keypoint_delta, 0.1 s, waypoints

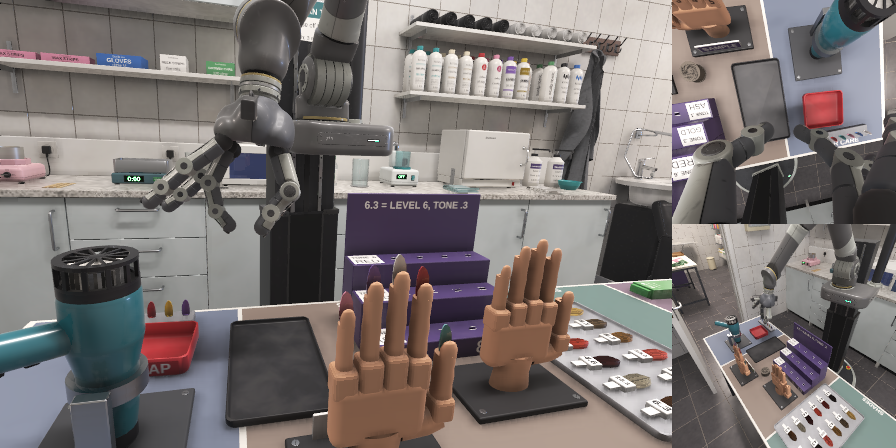R -126 123 537, -6 97 -23, -100 -7 -4, 25, tips 0 -25 175, 30 124 157, 0 23 178, -30 122 159. Camera 342, 1 22 97, 100 -5 0

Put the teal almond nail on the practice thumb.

R372529513518500517521511568t500500500i500500500m500500500r500503497
